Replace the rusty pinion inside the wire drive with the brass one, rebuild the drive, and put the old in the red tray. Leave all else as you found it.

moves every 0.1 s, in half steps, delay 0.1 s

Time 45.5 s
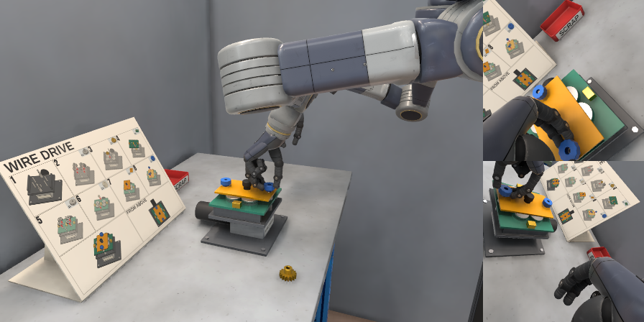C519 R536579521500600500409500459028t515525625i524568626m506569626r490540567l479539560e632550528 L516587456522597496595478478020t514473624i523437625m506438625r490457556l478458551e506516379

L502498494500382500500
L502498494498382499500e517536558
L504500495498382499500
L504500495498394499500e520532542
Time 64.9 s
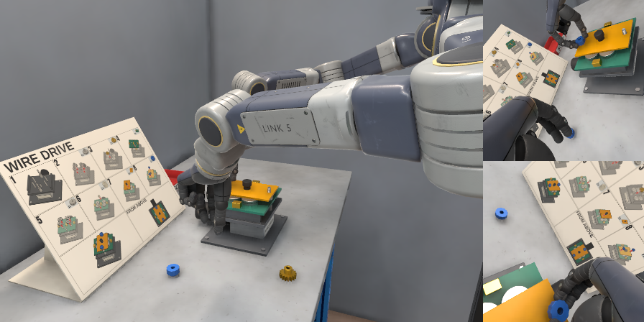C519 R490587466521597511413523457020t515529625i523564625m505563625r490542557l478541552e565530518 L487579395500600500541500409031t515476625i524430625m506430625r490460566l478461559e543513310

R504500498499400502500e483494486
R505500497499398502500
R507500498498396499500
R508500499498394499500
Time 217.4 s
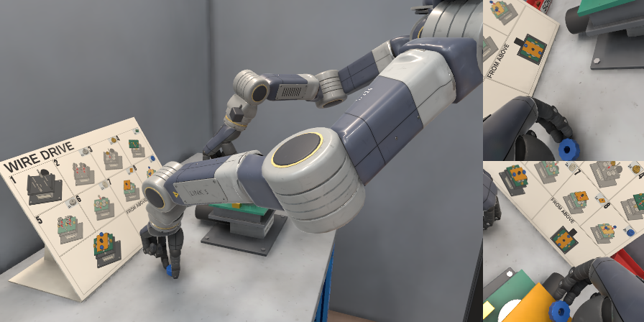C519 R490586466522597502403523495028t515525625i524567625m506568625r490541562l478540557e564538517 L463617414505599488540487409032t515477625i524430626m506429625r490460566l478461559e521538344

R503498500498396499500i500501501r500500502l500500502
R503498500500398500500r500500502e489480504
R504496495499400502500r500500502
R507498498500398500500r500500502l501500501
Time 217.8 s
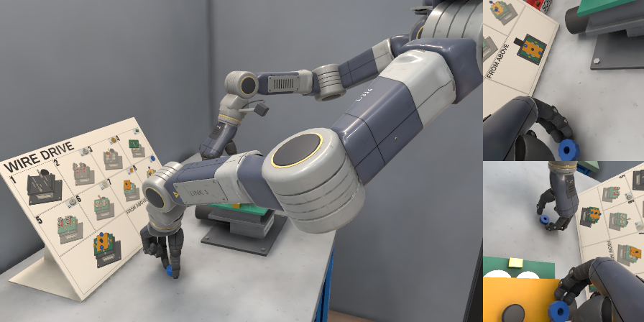C519 R490586465515597517435523428028t515525625i524569626m506568626r490541564l478540558e563533518 L463617414505599488540487409032t515477625i524430626m506429625r490460566l478461559e521539344

R507498501500394500500
R506498499498390499500e459474459
R507498501500386500500l500499500
R507500501500384500500
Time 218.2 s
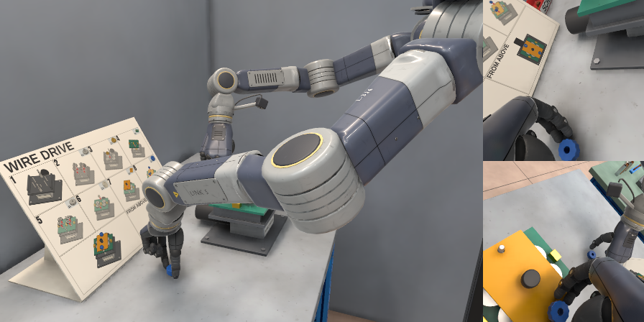C519 R490586466498597523510523403028t515525625i524568626m506568626r490541566l479539559e555529510 L463617414505599488540487409032t515477625i524430626m506429625r490460566l478461559e521538344

R509500502500382500500e453466434
R507500504500396500500e463464441
R506498502500442500500e478478464
hold
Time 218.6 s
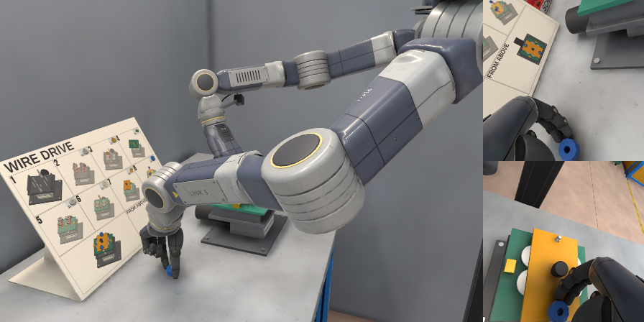C519 R490586465484597516570523432029t515525625i524568626m506568626r490541566l479539559e547523500 L463617414505599488540487409032t515477625i524430626m506429625r490460566l478461559e521538344

R503498503500498500500
hold
hold
Rt500507500i500494500m500494500
R503500503
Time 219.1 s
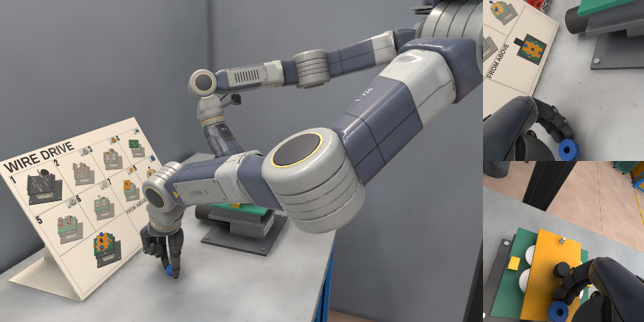C519 R490586466484597516571522433026t515526625i524567626m506567626r490541566l479539559e547522499 L463617414505599488540487409032t515477625i524430626m506429625r490460566l478461559e521538344

R503500503t500502499i500493499m500494499
Rt501507498i499496499m500497499
Rt502516495i498493497m500494497r500500498l500501498
R503500503500508500500t502525493i498489497m499491496r500500497l501500497
R502500501502550501500t503526491i498488496m499489495r500500497l501501497
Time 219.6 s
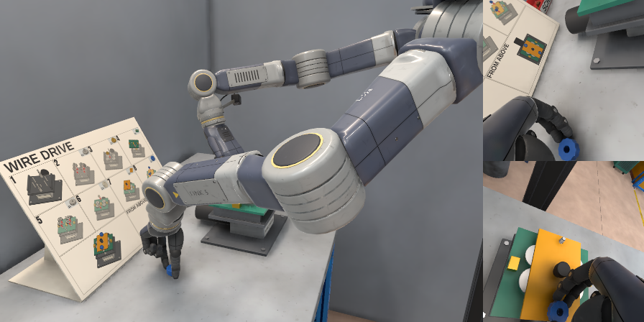C519 R490587466484597516570522432021t515528625i524564625m506564625r490541564l478539558e547523500 L463617414505599488540487409032t515477625i524430626m506429625r490460566l478461559e521538344

R500500500502594501500r500500497l501501497e529522552
R498500499499612502500i498487496r500500497
R497498500499616502500m500490496r500500497l500500498
R497500500499612502500e542518553
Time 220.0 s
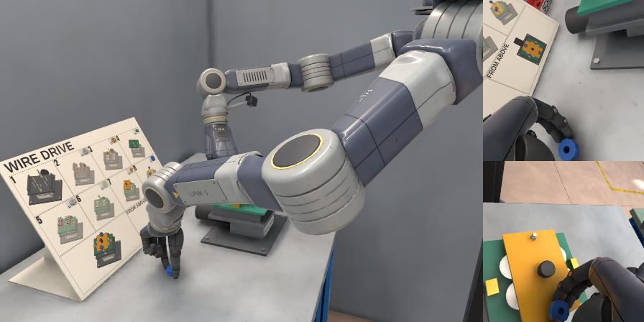C519 R490587466500597523500523403019t514530624i525564626m506563625r490541560l479540554e556529512 L463617414505599488540487409032t515477625i524430626m506429625r490460566l478461559e521539343

R499500502499608502500t503524492r500501497l500500498
R499500502500606500500
R499500502500604500500e525520517
R500500503500602500500r500501498l500501499
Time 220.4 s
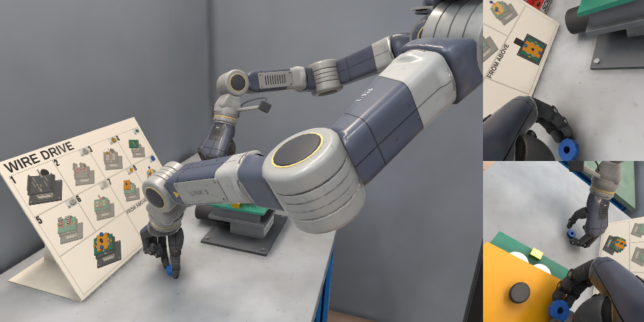C519 R490587466516597516430523433019t514529624i525563625m506563625r490541557l479540552e563532520 L463617414505599488540487409032t515477625i524430626m506429625r490460566l478461559e521538344

R499498504500602500500
R501500506500602500500
R502500504500606500500e488508480
R502500504501612498500
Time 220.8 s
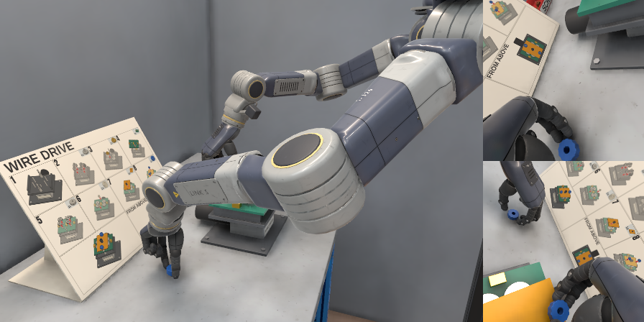C519 R490587466522598501403522492019t514529624i525563626m506563625r490542556l478541552e564535518 L463617414505599488540487409032t515477625i524430626m506429625r490460566l478461559e521538344

R503500505501614498500e470506458
R503498505500616500500
R505498507500618500500e466504441
R506498505501618498500t505525492i497488496r499501500l500501499e465500435
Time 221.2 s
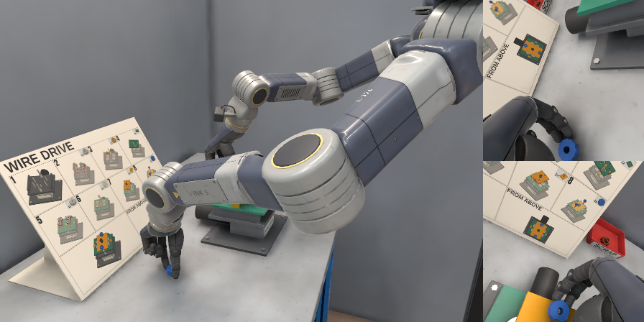C519 R490587466513597482439523576019t514529625i525563625m506563625r490542556l478541551e558537508 L463617414505599488540487409032t515477625i524430626m506429625r490460566l478461559e521538344

R506500505501618498500e466498434
R507498504500618500500e469498433
R507498501498616499500e473496434
R507500501498606499500
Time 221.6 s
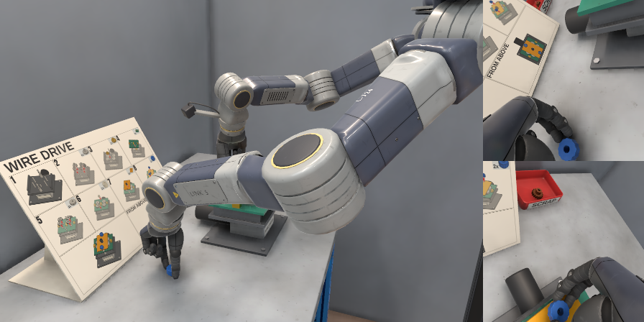C519 R490587466497597478511522597019t514529625i525563625m506563625r489543556l478542551e552537494 L463617414505599488540487409032t515477625i524430626m506429625r490460566l478461559e521538344

R506498502498564499500
R504498501
R503498503500502500500
R503498503500500500500
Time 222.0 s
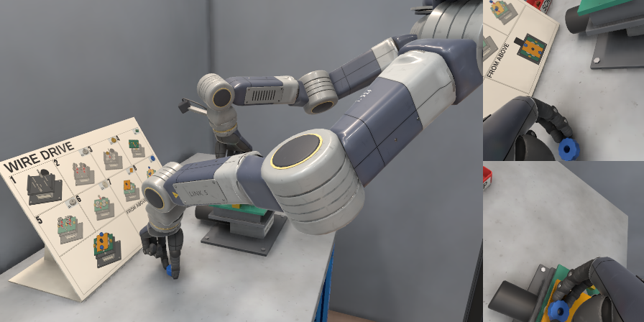C519 R490587466489597480547522585019t514529625i525563625m506563625r489543556l478542551e550536490 L463617414505599488540487409032t515477625i524430626m506429625r490460566l478461559e521538344

Rt504518494i498491497m500493497
Rt501505499i499497499m500498499
Rt500499500i500501500m500501500
Rt500498500i500502500m500502500
R502498501500488500500t500498500i500503500m500503500
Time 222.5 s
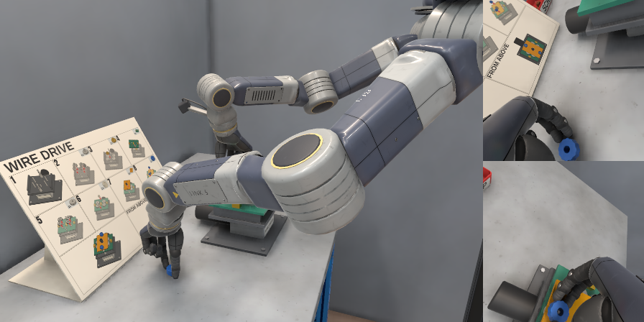C519 R490587467489597481547522585024t514526625i525565626m506564625r489543556l478542551e550536490 L463617414505599488540487409032t515477625i524430626m506429625r490460566l478461559e521538344

R500498503500446500500t500497500i500504500m500504500
R499498502500404500500e516500550
R499498502498386499500r500499502l500499501
R500498500498384499500t501500500r500498503l500498504
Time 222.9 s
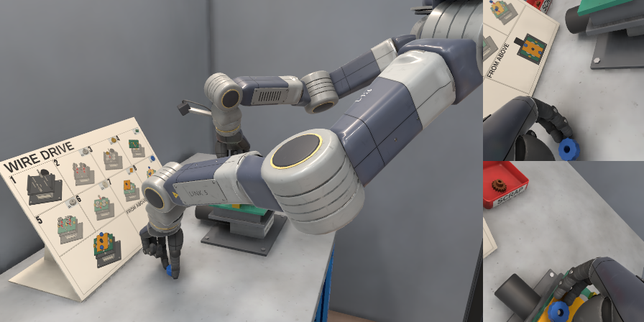C519 R490586467500598478500522598030t514524625i525569626m506568625r489543556l478542551e553537499 L463617414505599488540487409032t515477625i524430626m506429625r490460566l478461559e521538344

R498498499500384500500t501501499r501497504l501497504e526496563
R500498497500384500500i499499499r500499506l501499505
R500498497500384500500t501501500i499499500e530490558
R501498496500384500500r500501503l501500503
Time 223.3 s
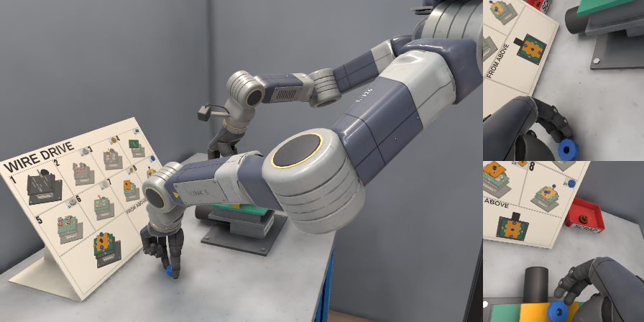C519 R490586466519597488418523553029t515525624i524568625m506568625r490541563l478539557e560535513 L463617414505599488540487409032t515477625i524430626m506429625r490460566l478461559e521538344

R501498496499386502500m501500500r500500502e526490541
R501498496497390500500r500500502l500500502
R503498497498394499500e507478523
R503498497500398500500l500500501
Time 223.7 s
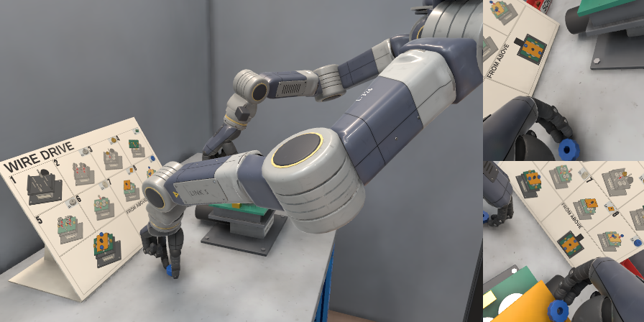C519 R490586466523597504404523483028t515525625i524568626m507568625r490541565l478539559e564532520 L463617414505599488540487409032t515477625i524430626m506429625r490460566l478461559e521538344

R503498497499400502500
R505498497497398500500e485488490
R506498499500398500500
R506498499500396500500
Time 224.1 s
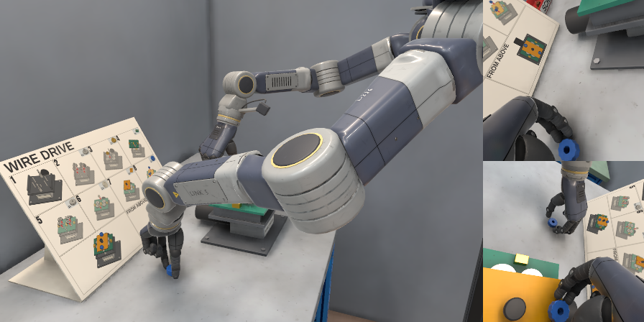C519 R490586466511597520452523416028t515525625i524568626m507568625r490541566l478539559e561529518 L463617414505599488540487409032t515477625i524430626m506429625r490460566l478461559e521538344

R507500498498392499500
R506498499500388500500
R507498501500384500500e454470439
R509500502500384500500
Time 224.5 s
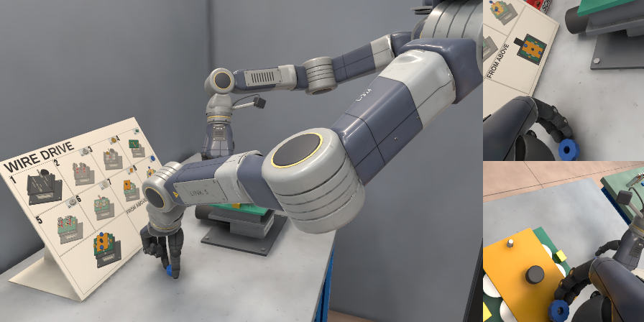C519 R490587466495597523521523405028t515525625i524568626m507568625r490541566l478539559e552526507 L463617414505599488540487409032t515477625i524430626m506429625r490460566l478461559e521539344

R507500504499398502500
R506500502500442500500
R503500503500482500500
hold
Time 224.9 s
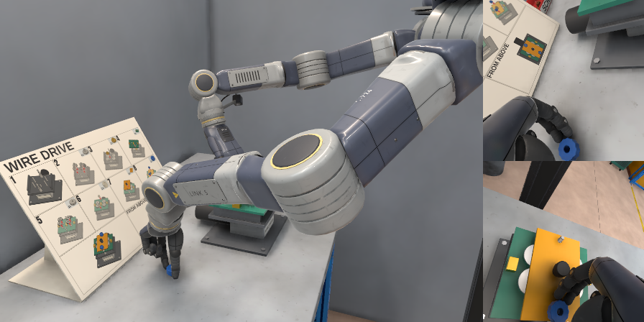C519 R490587466484597516570522433029t515525625i524568626m507568625r490541566l478539559e547523500 L463617414505599488540487409032t515477625i524430626m506429625r490460566l478461559e521539343

hold
hold
Rt500503500i500498500m500499501
Rt500506500i500494500m500496501
R504498501t500506500m500495500
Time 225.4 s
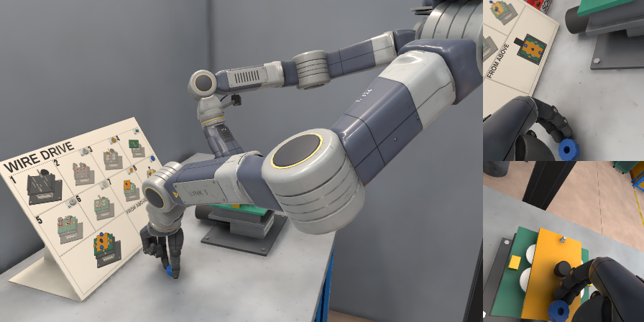C519 R490587466484597515570522433025t515526625i524566626m507567626r490541566l478539559e547523500 L463617414505599488540487409032t515477625i524430626m506429625r490460566l478461559e521539343

Rt500501500m500494500
Rt500504499m500498499
R504498501500508500500t500513497i499494498m499495498r500500499l501500499
R502500501500550500500t502522493i499490497m499492496r500500497l501500497e511504524
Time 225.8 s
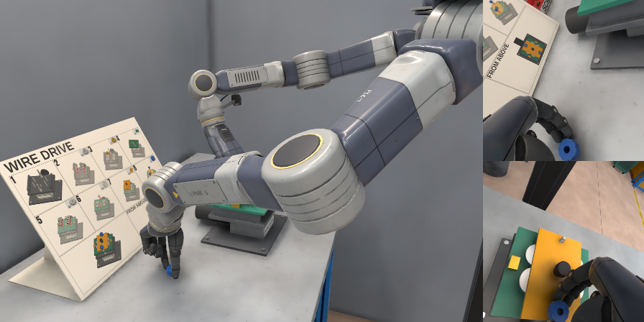C519 R490587466484597516570523432023t515526625i524564626m507564626r490541566l478539559e548523500 L463617414505599488540487409032t515477625i524430626m506429625r490460566l478461559e521539343

R498500499500594500500t503527491i498487496m499489495
R498498499500612500500r500500497l501500497
R500498500500614500500r500500497e543526558
R500498500500612503500l501500498
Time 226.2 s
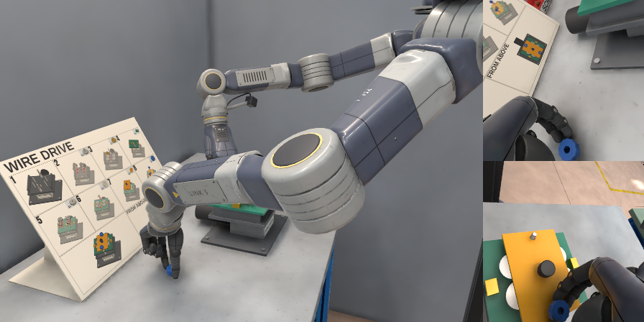C519 R490587466500597523500523403020t514529625i524564626m506564625r490541562l479539556e555528512 L463617414505599488540487409032t515477625i524430626m506429625r490460566l478461559e521539344

R499498502500610503500r500500497l500500498
R499498502500606500500
R499498502500602500500r500501497l500501498
R499498504500602500500
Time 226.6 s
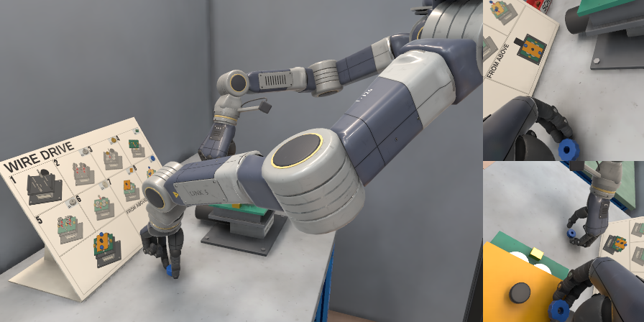C519 R490587466515597517436523426020t514528625i524563626m506564625r490541559l479539554e563532520 L463617414505599488540487409032t515477625i524430626m506429625r490460566l478461559e521539343

R499498504500602500500
R500498503500604500500r500501498l500501499
R502498504500606500500e488504483
R501498506500610500500
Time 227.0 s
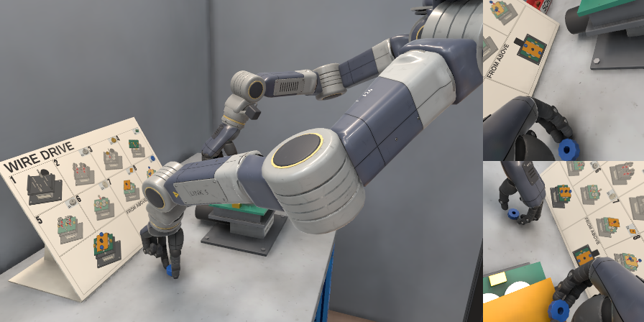C519 R490587466522597499403522502020t514529625i524564626m506564625r490542556l478541552e564534519 L463617414505599488540487409032t515477625i524430626m506429625r490460566l478461559e521538344

R503498505501614498500
R503498505501618498500e466504449
R503498505500618500500
R506498505500616500500
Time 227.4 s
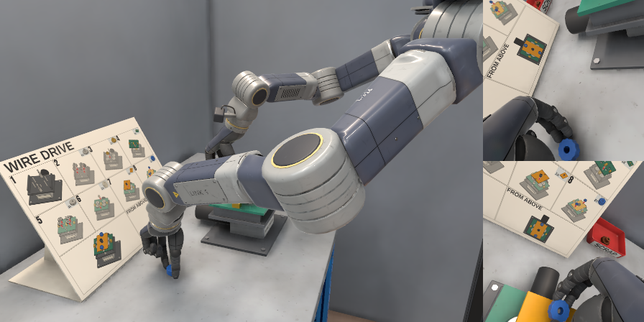C519 R490587466513597482440523576020t514528625i524563626m506564625r490542556l478541551e558536509 L463617414505599488540487409032t515477625i524430626m506429625r490460566l478461559e521538344

R506498505501616498500e466498434
R507498504501618498500e468492432
R509498502500618500500t505525491i498487495m500490496r499501500l500501499e473496434
R509498502498606499500e479494444
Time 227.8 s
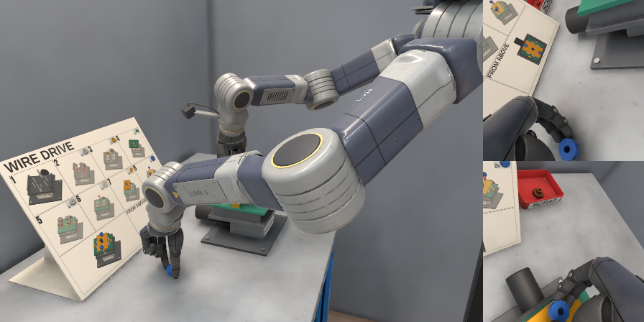C519 R490587466497597478511522597020t514528625i524563626m506564625r490542556l478541551e551536495 L463617414505599488540487409032t515477625i524430626m506429625r490460566l478461559e521538344

R507498501498562499500
R504498501500520500500
hold
hold
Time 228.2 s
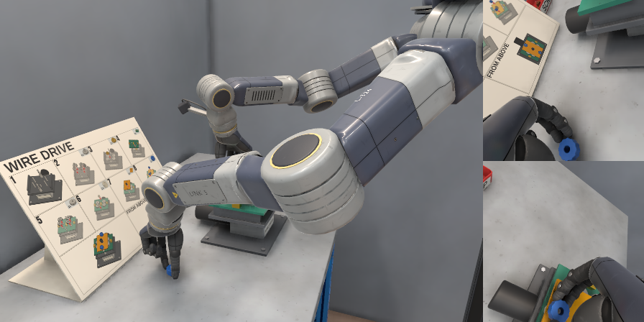C519 R490587466489598481547522585020t515528625i524563625m506563625r490543556l478542551e550536490 L463617414505599488540487409032t515477625i524430626m506429625r490460566l478461559e521538344

Rt503518495i498491498m500493498
Rt501505499i499497499m500498499
Rt500499500i500501500m500501500
R503498503500492500500t500498500i500502500m500502500
R500496503500452500500t500497500i500503500m500503500
R499496502499406502500i500503500m500503500e515502548
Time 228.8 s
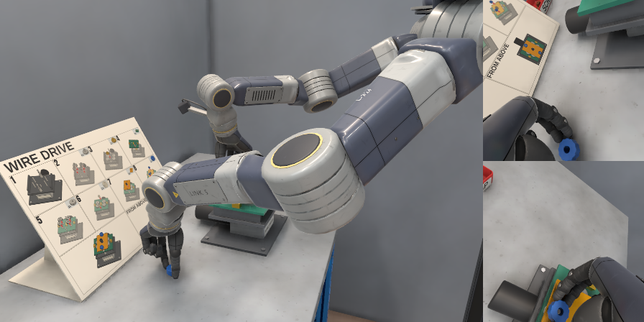C519 R490587466492598479533522592026t514525625i524566626m506566625r490543556l478542551e551536492 L463617414505599488540487409032t515477625i524430626m506429625r490460566l478461559e521538344

R499498502498386499500
R499498502500384500500
R498498499500384500500t501500500i500501500r500498503l500498504e526494563
R500498497500384500500t501501500r501497504l500499503
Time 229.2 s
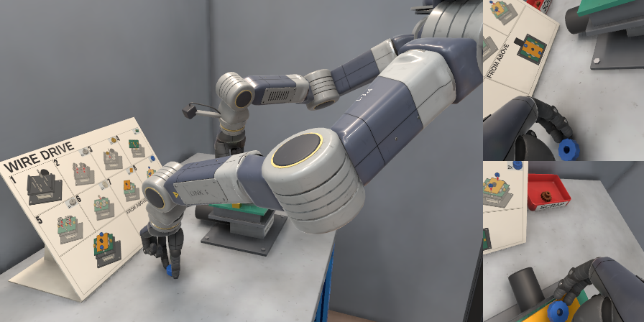C519 R490587467509597479460522589029t514524625i524568626m506568625r490543556l478542551e556536506 L463617414505599488540487409032t515477625i524430626m506429625r490460566l478461559e521538344

R500498497500384500500r500498506l501498505e530490558
R500498497500384500500l501500503
R501498496500386500500r500500502l500500503
R503498497498390499500r500500502l500500502e519488534
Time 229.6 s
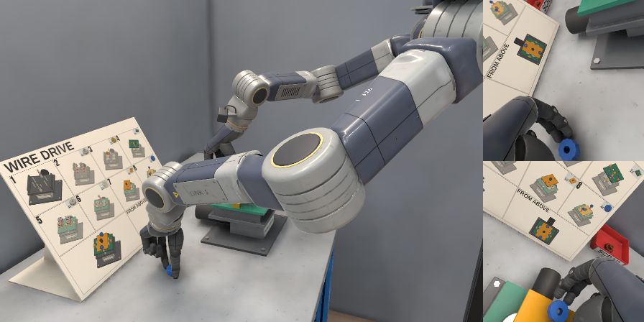C519 R489587466522597495406523525029t515525625i524568626m506568625r490540563l478540556e562534517 L463617414505599488540487409032t515477625i524430626m506429625r490460566l478461559e521538344

R503498497497394500500r500500502e507472529
R503498497499398502500r500500502l500500501
R503498497500398500500r500500502l500500501
R504498498498398499500
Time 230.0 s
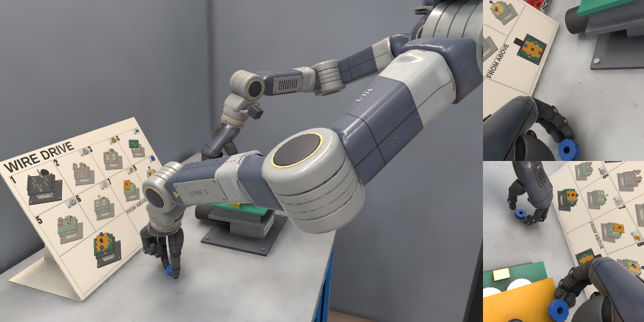C519 R490587466519597513417523449029t515525625i524568626m506568625r490540565l478540558e563530520 L463617414505599488540487409032t515477625i524430626m506429625r490460566l478461559e521538344

R505498497497398500500
R507498498499396502500e470488470
R507498498500394500500l501499501
R507498501500390500500
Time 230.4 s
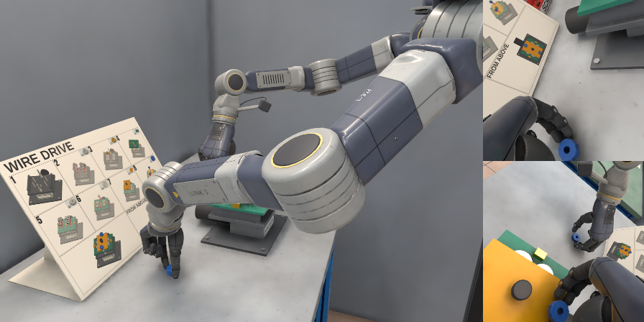C519 R490587466503597523487523404029t515525625i524568626m506568625r490540566l478540559e557528514 L463617414505599488540487409032t515477625i524430626m506429625r490460566l478461559e521538344

R507500501500384500500
R509502502500382500500e453468431
R506500502500394500500e461468434
R503498503500438500500
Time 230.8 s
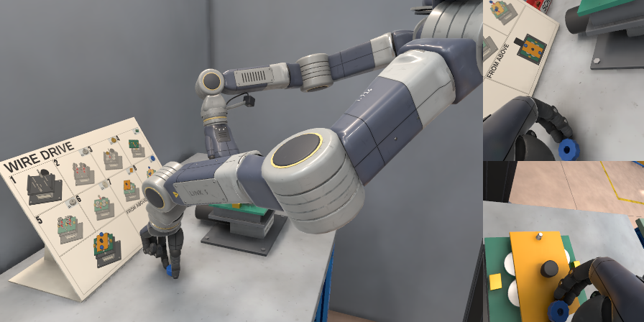C519 R490587466487597518557523421029t515525625i524568626m506568625r490540566l479539560e548523501 L463617414505599488540487409032t515477625i524430626m506429625r490460566l478461559e521538344

R504498501500480500500
R505498504
hold
hold
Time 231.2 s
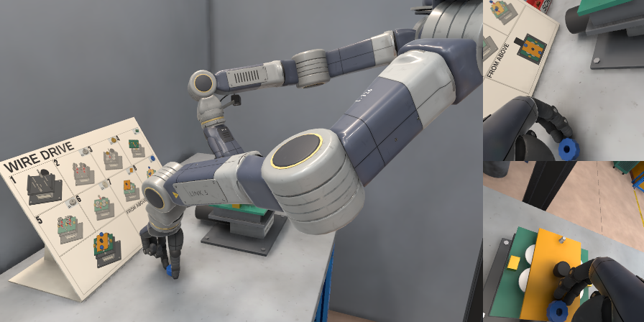C519 R490587466484597515571522433029t515525625i524568626m506568625r490540566l479539560e547522500 L463617414505599488540487409032t515477625i524430626m506429625r490460566l478461559e521538344

Rt500503500i499498500m500499500
Rt500507500i499494500m500495500
Ri500494500m500495500
Rt500501500i500494500m500495500
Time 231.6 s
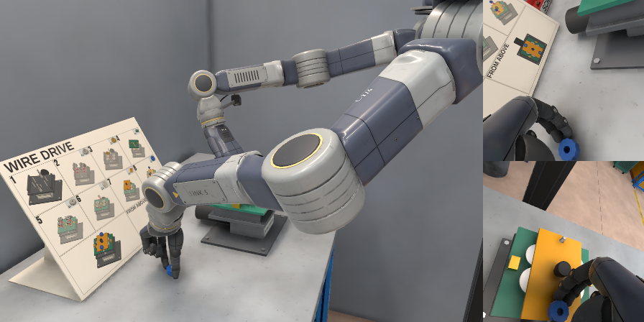C519 R490587466484597516570522433023t515527626i524564626m506565626r490540566l479539560e547522500 L463617414505599488540487409032t515477625i524430626m506429625r490460566l478461559e521538344

R503500503t500508498i500496499m500497499
Rt501517495i499493497m500494497r500501498l500500498
R502500501500508500500t502525491i498490496m499490495r500500497
R501500498500550500500t502525491i498489496m499489495r500500497l501500497
R501500498502594501500r500500497e529520552
